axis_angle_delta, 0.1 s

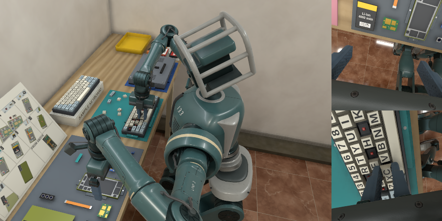R 322 -138 45, 0 0 -100, -100 1 0, 18. L 289 344 205, 0 0 -100, 0 -100 0, 110. Base. Camera 35 795 887, 14 -76 -64, -97 -22 4

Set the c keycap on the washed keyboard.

right position: -0.1 0.0 -0.2; gripper: 3.3
base: 0.0 0.0 0.0
